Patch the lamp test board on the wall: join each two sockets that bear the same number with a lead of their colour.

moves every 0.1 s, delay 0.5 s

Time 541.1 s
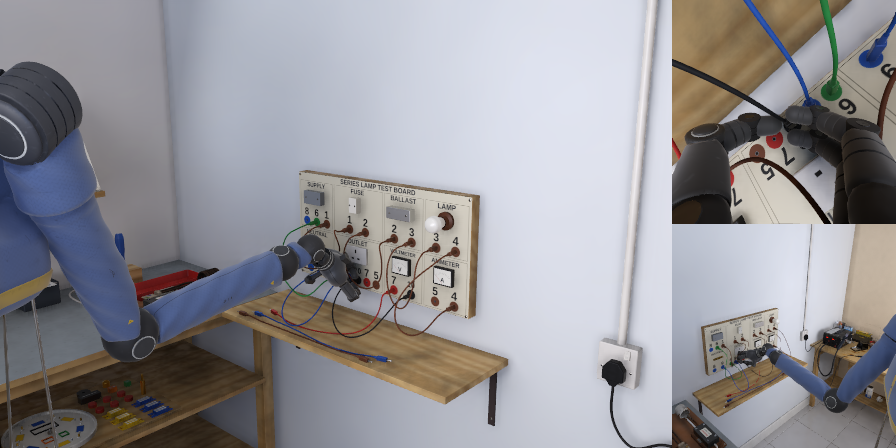C514 R509665730544559567472438573007t500484658i515512659m485516658e385648597

Ri500502501m500502502
R499499500t500505500i500498501
Rt500506500i500496501m500501501
R498500499i500495500
Rt500504500i500494500
Rt500503500i500494500
Rt500503500i500494500
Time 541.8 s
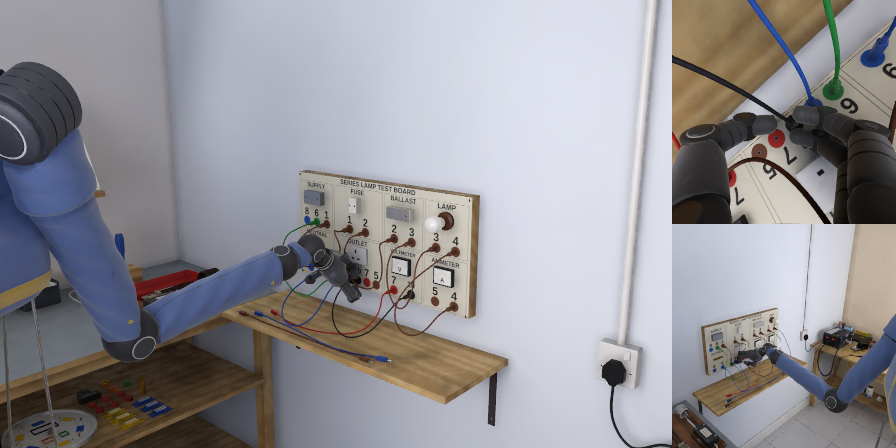C514 R509665729544560567472438573016t500480659i515519660m485518660e385648597

Rt500503500i500494499
Rt500504500i500499499
R499500499t500504500
Rt500502498i500496498m500497499
hold
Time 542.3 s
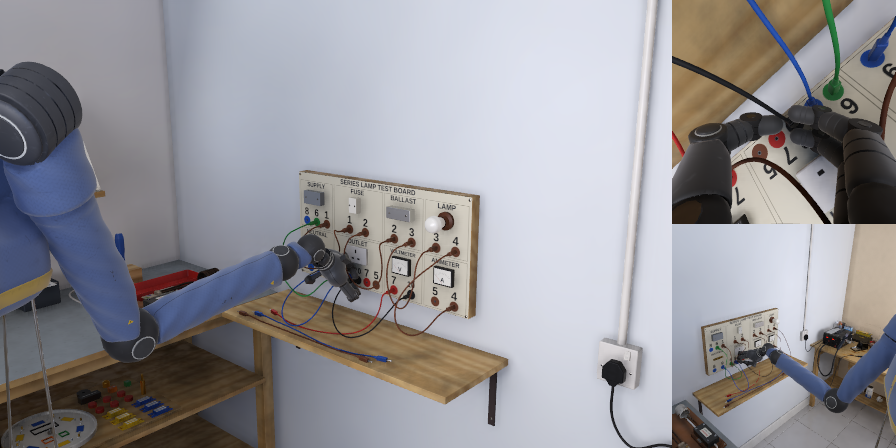C514 R509666729544560567473438573006t500488659i515513661m485519660e385648597

R500499502
R501498503m500496499
R503498504e505495508
R504498506
R506497508
R507497509
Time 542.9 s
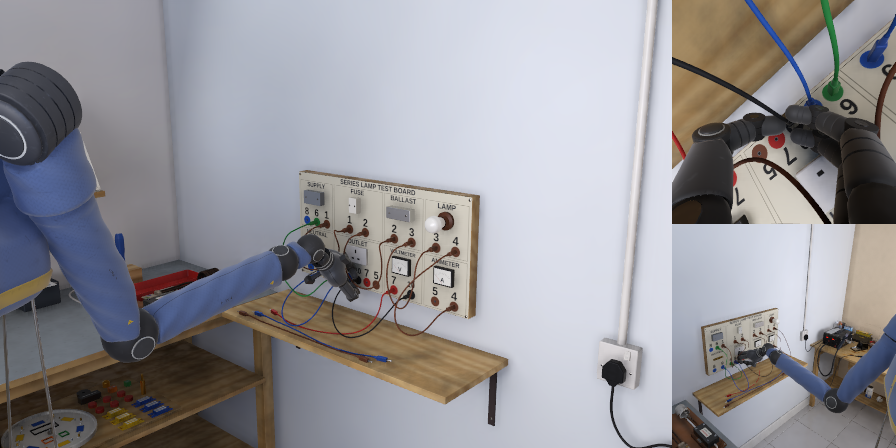C514 R508666729544560567473438573002t500491658i515510660m485519660e385648597

R508497508
hold
hold
R503498503t500503500i500499500
R499499500t500499501i500504501m500501501
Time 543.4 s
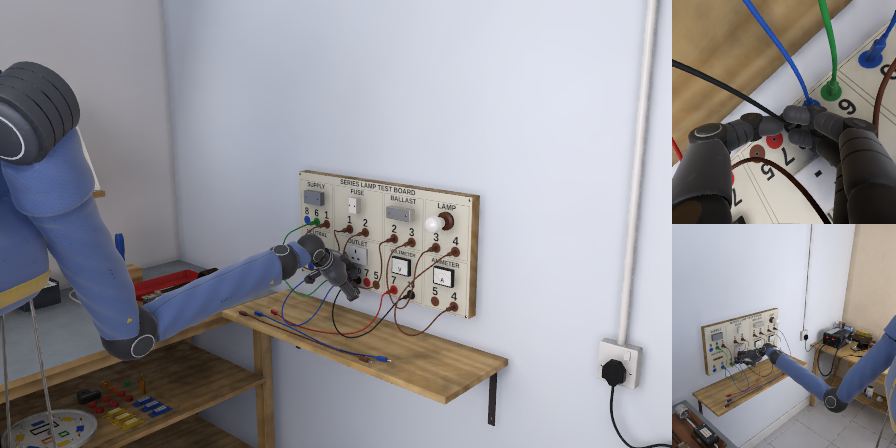C514 R508665730544559568472438573002t500488657i515508659m485516659e385647598

R498500498t500494501i500508501m500502501
R498500496t500492501i500509501
R499500497t500494501i500509501
Ri500507501m500500501
Ri500504501
hold
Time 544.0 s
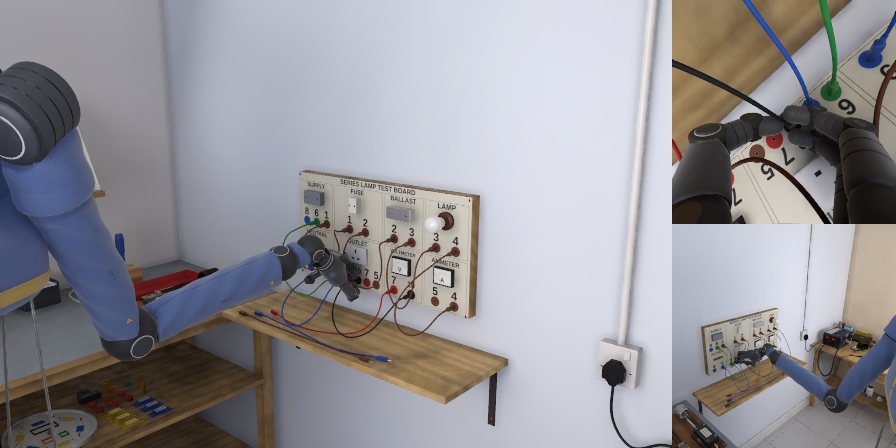C514 R508665730544559568472438573002t500488657i515509659m485516659e385647597

Rm500499500
hold
Rt500505500i500497500
Ri500495500
R498500500499499500500
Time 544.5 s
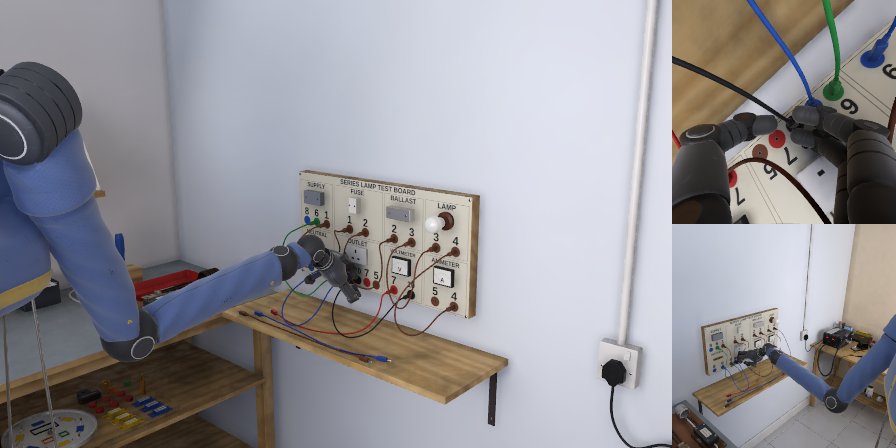C514 R509666729544560567473438573016t500480659i515519660m485519660e385648597

Rt500503500i500495500
Rt500503500i500495500
Rt500503500i500495500
Rt500503500i500501500
Rt500504500
Rt500504500
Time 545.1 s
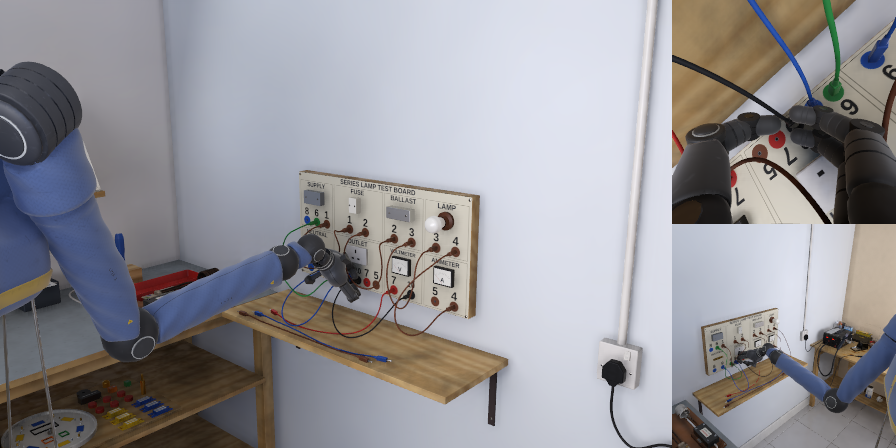C514 R509666729543560567472438574009t500485659i515515660m485519660e385648597

Rt500504500
Rt500502498i500497499m500497499
R499499501
R501498503
R502498505
R503497506i500498499
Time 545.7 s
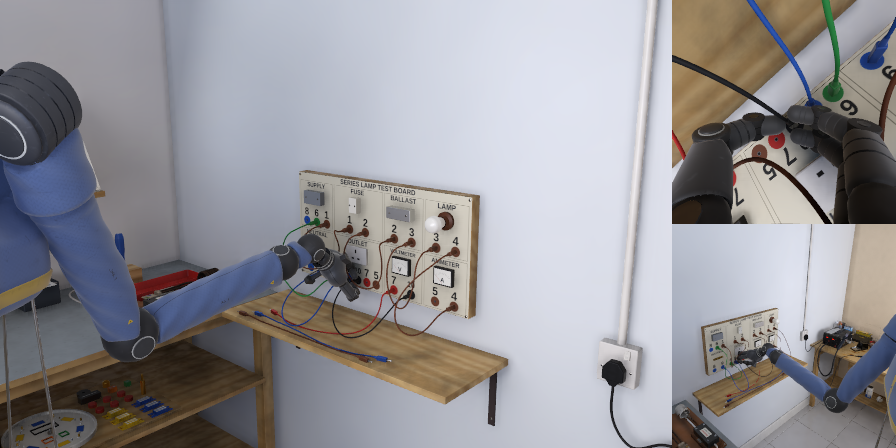C514 R508666729543560567472438574003t500491659i515513660m485519660e385648597

R504497507m500498500
R506497509
R506497508
R506497507
hold
hold
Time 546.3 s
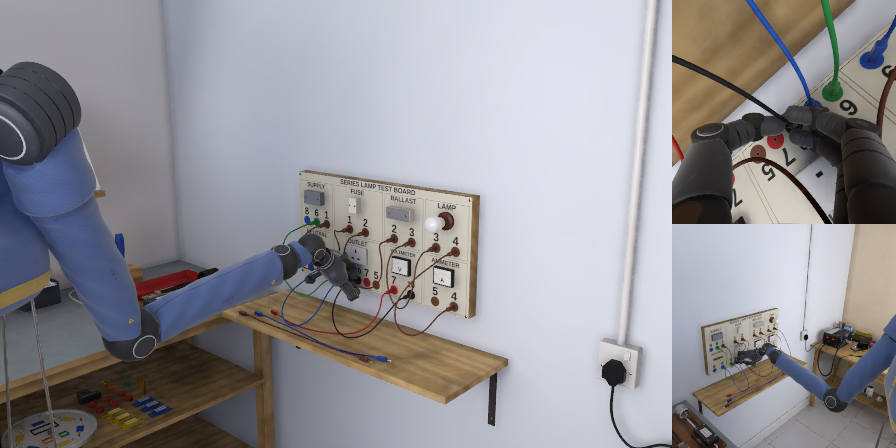C514 R509666730543560567472438574002t500490658i515511659m485517659e386647597

R502498503t500503500i500501501
R498499500t500498501i500504502m500502502
R497498499t500493501i500507501m500502501
R497496498t500491501i500508501m500502501
R496491495i500508502m500503502e497499502
R494485491
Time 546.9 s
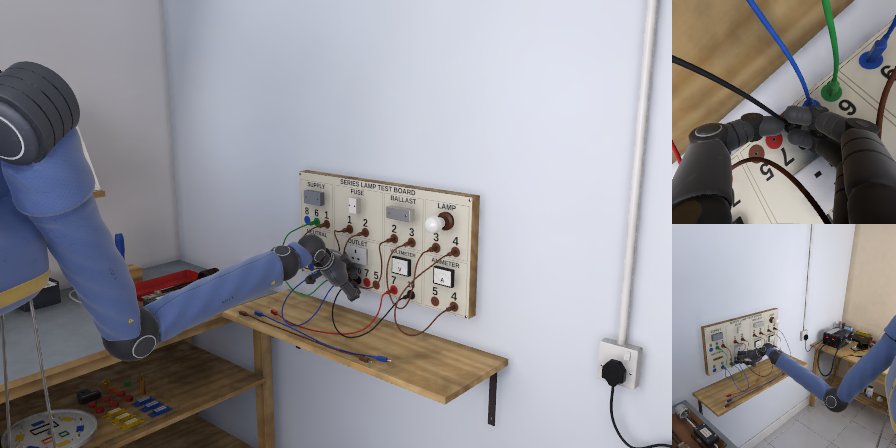C514 R509665730543559568471438573001t500489657i515510658m485515658e386647597

R493479488i500502501m500502501
R494478487m500501500
R496485491i500499500
Rm500500499
hold
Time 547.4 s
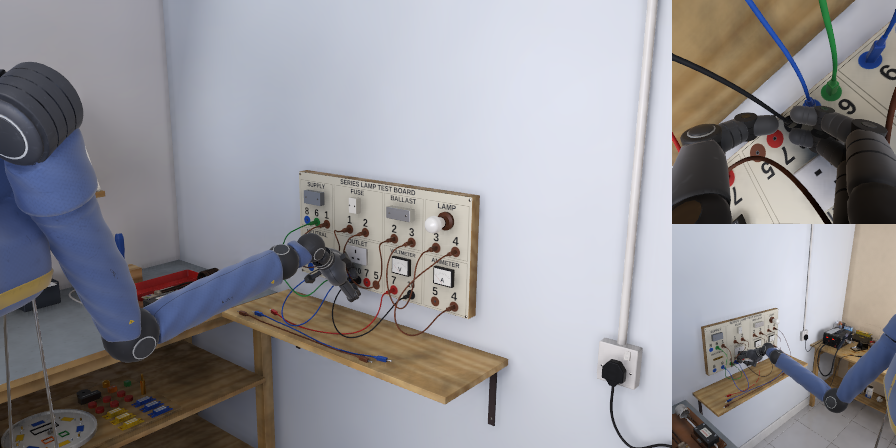C514 R508664729543560567472438574014t500481658i515517660m485518660e385648597

hold
hold
hold
Rm500499500
R499497499
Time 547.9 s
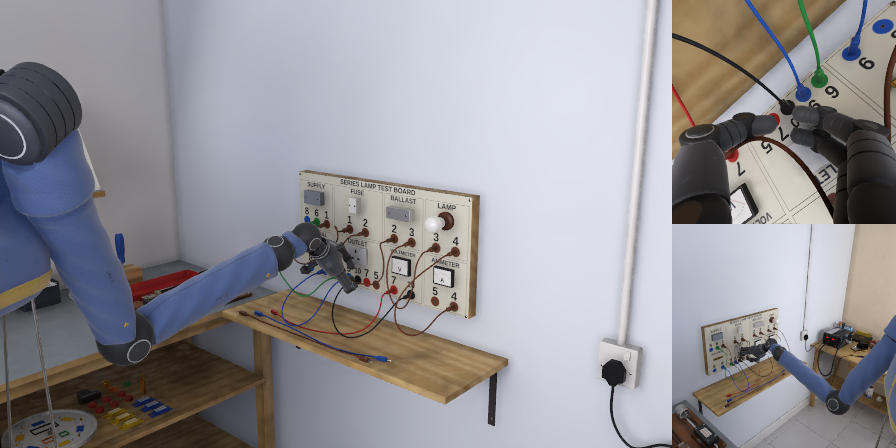C514 R506657724543561567472438574017t500480658i515519660m485519660e383649595

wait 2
Rm500500501
hold
R492497492i500501500m500501501
R480495478t500499500e481508487
R470495469m500501500e471511480
R464495466e477516466
R461495467e493522449
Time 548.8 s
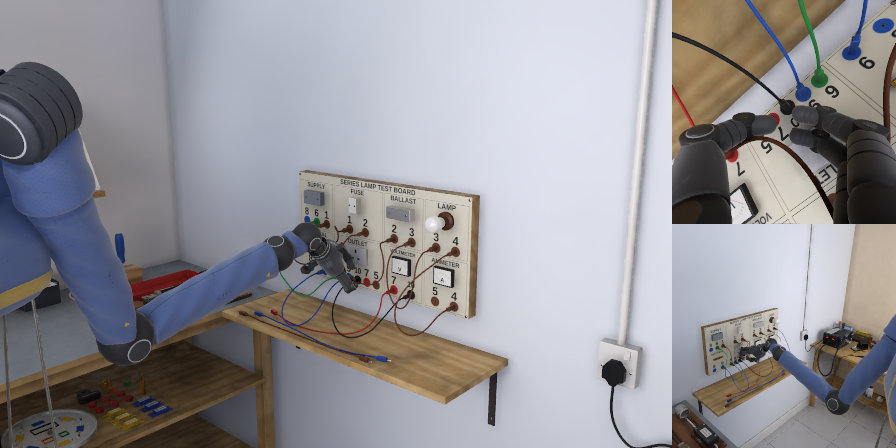C514 R506657724543561567472438574016t500480658i515518660m485518660e383649595

R459498469e497521445
R459500476498495499500e489513461
R459502488495489498500e484506480
R463504499493485497500e491502491
R469504504493484497500e501501496
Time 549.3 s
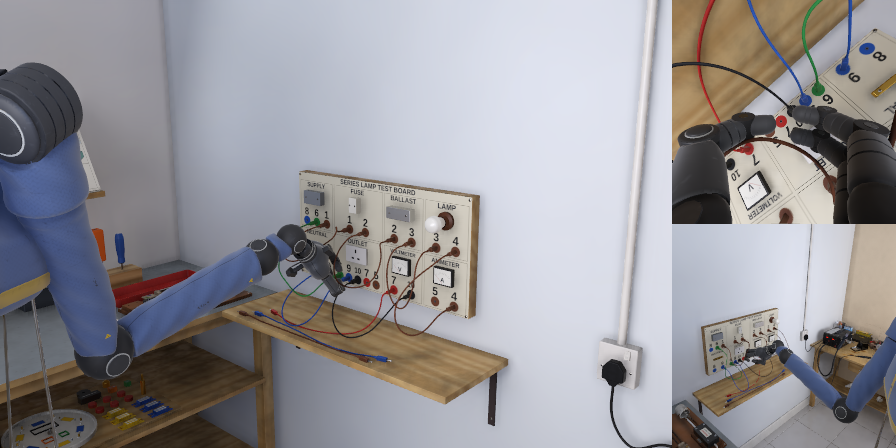C514 R495655712543560567472438574018t500479658i515519660m485519661e373654585

R473504507493484497500
R475504509492483496500e499497514
R476504512492483497500e502495518
R478505515492484497500e502493524
R480506518492484497500e498490531
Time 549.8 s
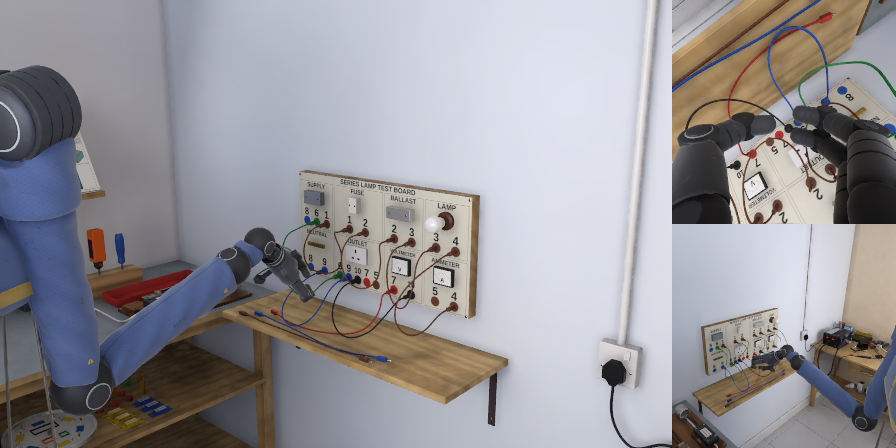C514 R475656702538563568463443573018t500479658i515519660m485519661e369661565

R479508522493483497500e504490532
R480509526493483497500e512489530
R482512530492484497500e513488532
R483514534492484497500
R485515536493484497500
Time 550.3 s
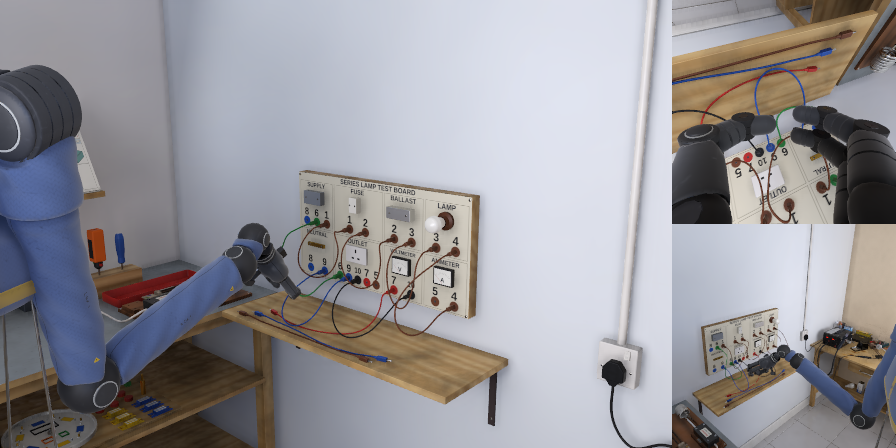C514 R460659708521571567436458565018t500479658i515519660m485519661e372660568

R488513534494486497500
R490511529495489498500
R493507519496493499500
R497502507
hold
